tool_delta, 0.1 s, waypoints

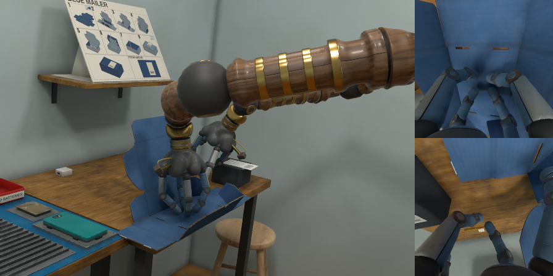R 18 427 1506, -46 86 22, -89 -43 -16, 10, tips 0 -14 179, 139 0 161, 0 15 179, -139 0 161. L -12 485 1222, 17 98 -4, -96 16 -23, 31, tips 0 21 178, 29 0 179, 1 -30 179, -29 -2 179. Base. Camera 1309, 2 21 98, 99 -11 0

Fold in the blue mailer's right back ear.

R513487495510493516501i505499497r498500498 L503496511502501500518t500521505i501500500m500499500r494507501 B500499500
